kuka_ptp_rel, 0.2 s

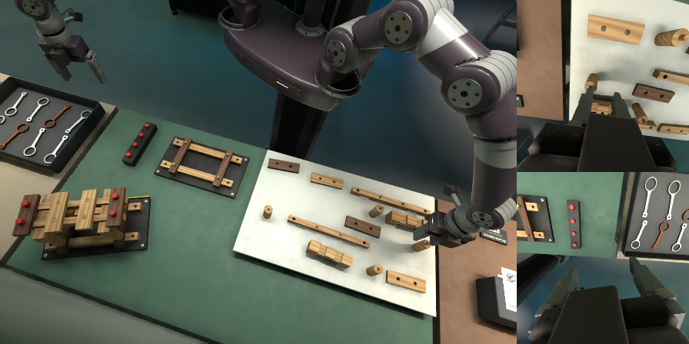R joints 25 53 -7 84 0 50 -64, 510 -394 225, 0 0 -100, 64 -77 0, 94. L joints 77 41 46 54 1 39 -53, 164 638 92, 1 -1 -100, 42 -91 1, 36. Torso joints 879. Base. Camera 650 388 819, -38 -28 -88, -67 74 5

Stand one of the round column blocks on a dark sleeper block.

R: PTP_REL {A1 -0.01, A2 0.07, A3 -0.02, A4 -0.09, A5 -0.01, A6 0.05, A7 0.02}
L: PTP_REL {A1 1.13, A2 4.25, A3 -2.95, A4 -3.68, A5 -0.05, A6 2.40, A7 -1.07}
